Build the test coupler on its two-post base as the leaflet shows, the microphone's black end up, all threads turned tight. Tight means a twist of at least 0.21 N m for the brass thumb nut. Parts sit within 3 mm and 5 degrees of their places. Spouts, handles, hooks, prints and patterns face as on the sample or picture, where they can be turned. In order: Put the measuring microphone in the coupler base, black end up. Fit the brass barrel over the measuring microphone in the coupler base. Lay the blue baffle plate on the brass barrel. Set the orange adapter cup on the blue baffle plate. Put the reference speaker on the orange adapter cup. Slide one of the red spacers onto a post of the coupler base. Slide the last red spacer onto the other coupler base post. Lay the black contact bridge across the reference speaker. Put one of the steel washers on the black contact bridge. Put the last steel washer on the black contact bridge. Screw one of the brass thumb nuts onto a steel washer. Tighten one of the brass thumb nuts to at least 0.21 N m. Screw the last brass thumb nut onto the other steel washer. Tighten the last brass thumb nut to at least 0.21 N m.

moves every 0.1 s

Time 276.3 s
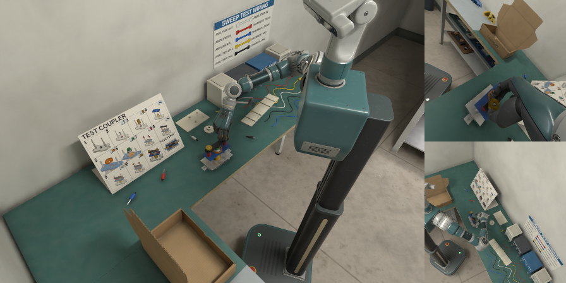C546 R518741500500600501447501415020t515530623i524564625m506565625r490540563l479540557e602668541

R499499498500547500500t504527490i498487496m500485494r500500497l501501498e532505492
R499499497500545501500t503526490i498488496m500486494r500500497l501501498e536527477
R499499498500546501500t503528489i498488496m500486494r500500497l500501498e537542464
R499499499500549501500t504532487i497487496m499485493l500500498
R499499499500553500500m499484493r500501497l500500498
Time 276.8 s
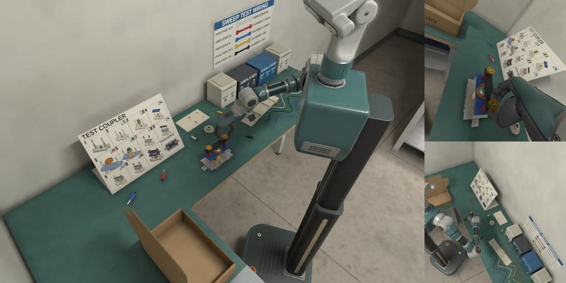C546 R518741499500600500401500483020t515529624i524563625m506564625r490540559l479541554e620682528

R499499500501555500500l500501498e512560425
R498499500501556500500i498486495
R499499500501556500500r499501499l500501499
R499499501500556499500e471538424
R499499500500554499500e462527440
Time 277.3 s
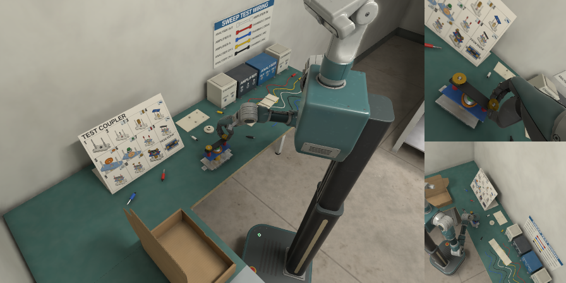C546 R518741499499600500433499574020t516529624i524564625m506563625r490542557l478542551e617709487

R499499499500549499500t502529489i498488496m500487494r500501499l500500499e459515471
R499499500500543499500t503531487i498487495m500486493e461509487
R499499500500535499500t503532487m500485493r500501499
R499498499501529499500m500486494
R500498499501523499500t505533487i498488496
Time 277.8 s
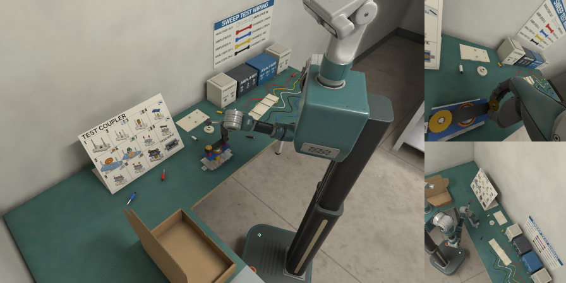C546 R518741499498600500499500600020t513528624i524562624m506564625r490543556l478542551e600714473

R500499499500517499500
R500498499500509500500
R500499499500503500500
hold
hold
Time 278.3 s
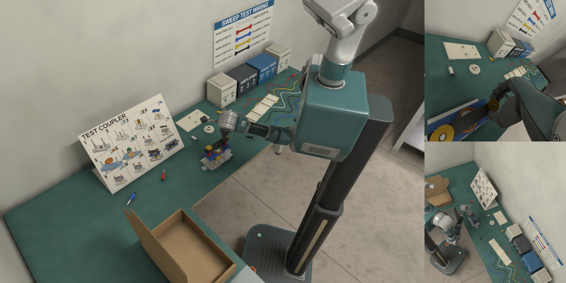C546 R518741499498600501516499599020t513529624i524562624m507564625r490543556l478542551e595715469

R500499499500504499500t508533487m499484493
R500498499500509499500e489500498
R500498499500513500500
R500499499500514500500
R500499499499514500500
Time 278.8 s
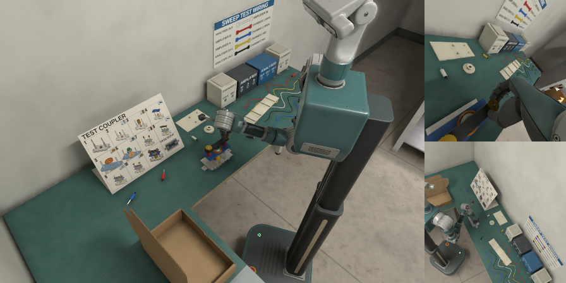C546 R518741499498600501532499595020t514528624i524562624m507564625r490543556l478542551e591715466

R500499499499512499500e485499487
hold
hold
R500499499500500500500t509533486
hold
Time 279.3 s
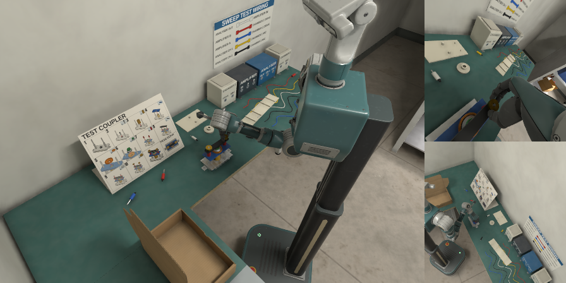C546 R518741499499600501542500591020t513529624i524562624m507564625r490543556l478542551e588714463

Rt507526491i498491497m499488495
Rt502509498i499497499m500496498
R499498499500499500500t499500500i500501500m500501500
R499499499500497500500t500499500m500501500
R499499498500491500500t500499500i500502500m500502500
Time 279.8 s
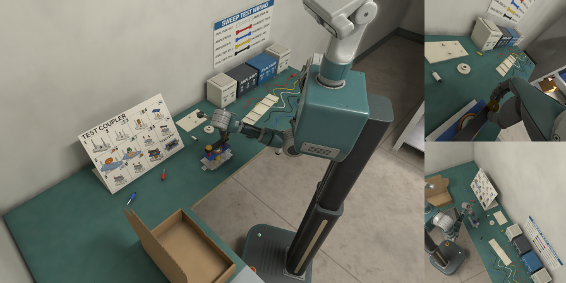C546 R518741500498600501540500592024t512525624i524563625m506565625r490543556l478542551e588714463

R500499498500477499500t501499499i500503500m500502500e520501519
R500500498500463499500t501496499i500506500m500506500r500499502l500499501e535499534
R501500499500456500500t501495500i500506501m500506500
R501500498500454500500t502496500i500505500r500500505l501498505
R501499497500454500500t501499500i500503500r500499504l501499503
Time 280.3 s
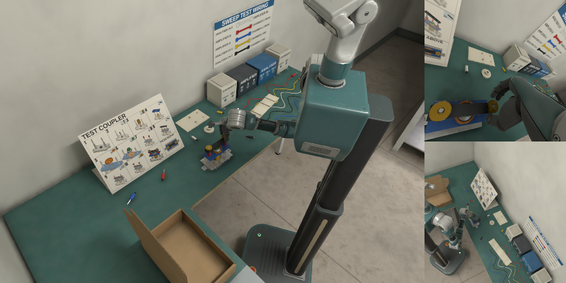C546 R518741500499600501471499596036t515520624i524571625m507572625r490542559l478540554e604713479

R500499497500455500500t501500500r500499507l501499506
R500500498500459500500
R500500499499467500500r500499503l500499504
R500499499499481501500t500501500r500500502
R500499498500493501500r500500501
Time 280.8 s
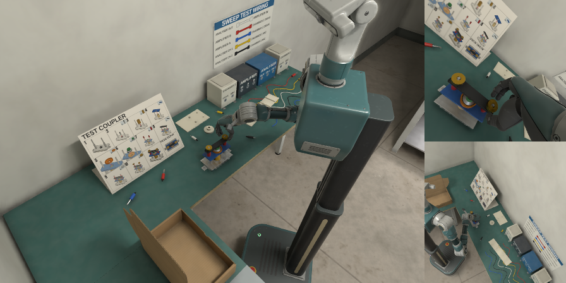C546 R518740500499600500425499566036t515521624i524572625m507573625r490540566l478539559e618704498

hold
R500500498500500500500
Rt500502500i500499500m500497500
R501500500t500504500i500497500m500495500
Rm500495500
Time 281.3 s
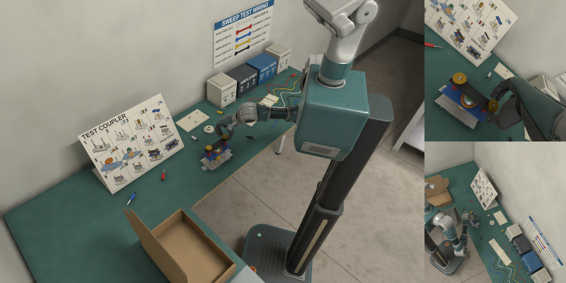C546 R518740499499600500425499566031t515524624i524570625m507569625r490540566l478539559e618704498

R501500498t500503500i500497500m500495500
Rt500503500i500497500m500495500
R501500498500501499500t500498500i500497500m500495500
R501500498i500497501m499500500
R501500498500501500500i500497500m500500499
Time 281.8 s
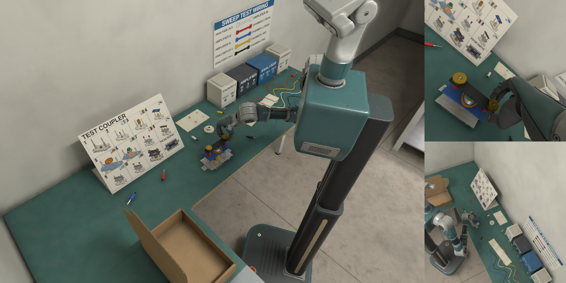C546 R518741499500600500425500566028t515523624i524566625m506566626r490540566l478539559e618704498

R501500498500501500500i500496500
R501500498500502500500t500501500i500499499m500498499
R501500498500504500500t501513497i499493498m499493497r500500499l501500499
R501499499500508500500t502526493i498488496m499487495r500500497l501500497
R501499499500511500500t503531488i497484494m499483493
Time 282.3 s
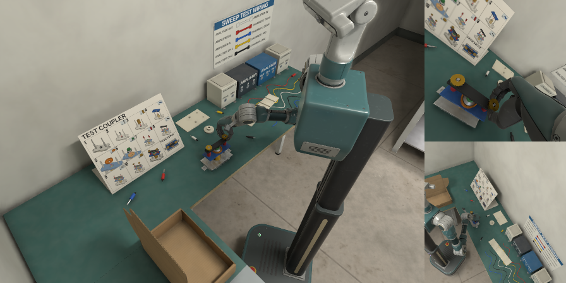C546 R518741499500600500431500573020t515529623i524564625m506564624r490540564l479539558e617706495

R501499499501512500500t503528489i497484494r500500497l501501497
R501499499501512500500t504528489i497483494r500500497l501501497
R501499499500511500500
R501499499500510500500t505528489m500484493r500500497l500500498
Rt506528489i497484495l500500498
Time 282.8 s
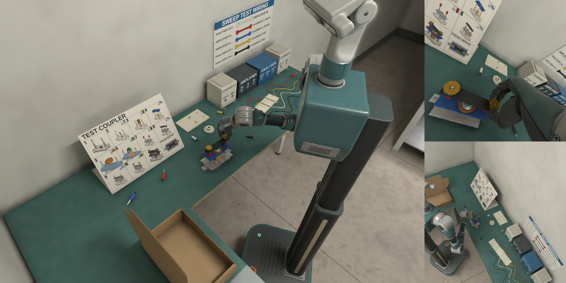C546 R518741499499600500447499585019t512529623i524562625m505564625r490540560l479540554e613709488

Rr500501497l500500498
hold
hold
R502499499500504500500t508529489r499501499l500501499
R502499499500508500500
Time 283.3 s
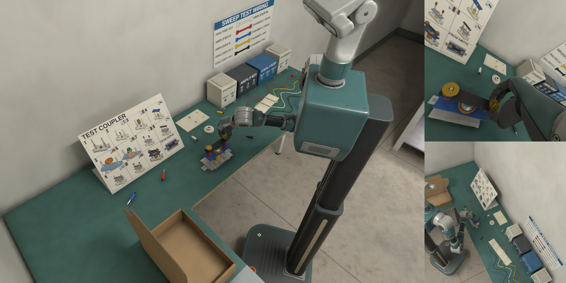C546 R518741499499600500450499586019t513529623i525563625m505564625r490542557l479540552e613710486

R501499499500510500500
R501499499500509500500r500501499l500501499
R501499499500506500500
hold
hold
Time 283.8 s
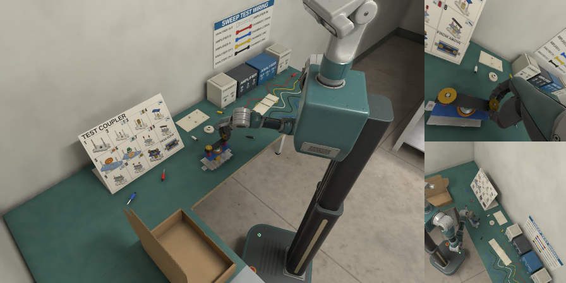C546 R518741499499600500459499591019t513529623i525562625m505564625r490542556l478542551e610711482

R502499499500504499500t509529488i496484493
R502499499500508499500
R501499499500510500500
R502499499501510500500
hold
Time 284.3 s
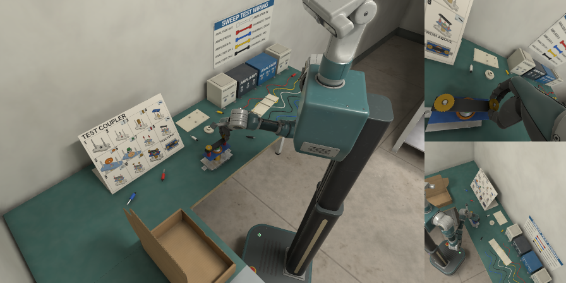C546 R518741499499600501471499596019t514529623i523563625m505564625r490543556l478542551e607712478

R501499499500503500500
hold
hold
R502499499500504500500e496501500
R502499499500508500500
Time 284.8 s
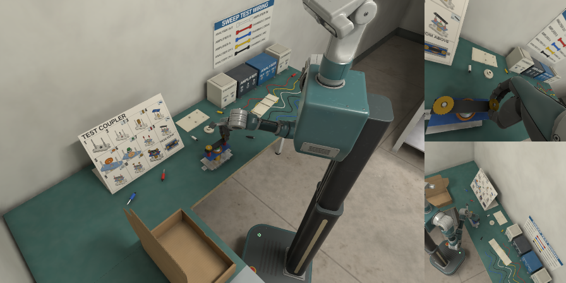C546 R518741499499600500475500597019t513529623i523563625m505564625r490543556l478542551e606713478

R501499499500510500500
R501499498500510500500
hold
R502499499500503499500t510529488
hold
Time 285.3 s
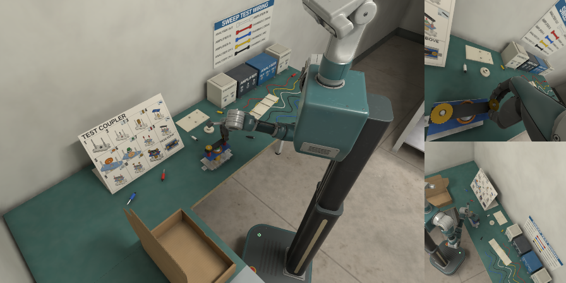C546 R518741499500600500485500599019t513529623i523563625m505564625r490543556l478542551e603714475

hold
R502499498501505500500
R502499498501508500500
R501499499500510500500
R501499499500510500500
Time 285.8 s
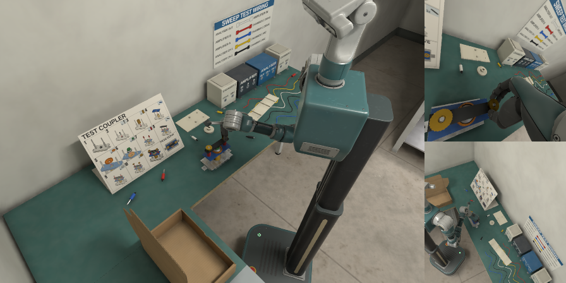C546 R518741499499600501496499600019t513529623i523563625m505564625r490543556l478542551e601714472

R502499498500507500500
hold
hold
R502499498500505500500
R502499498500508500500t511529488
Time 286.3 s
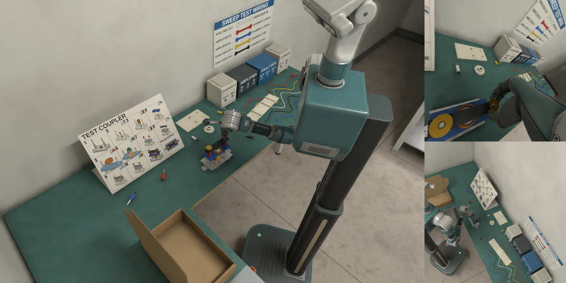C546 R518741499499600501503499600019t513529623i523563625m506564625r490543556l478542551e599714470

R501499498500510500500
R501499498500510500500
R502499498500507500500
hold
hold
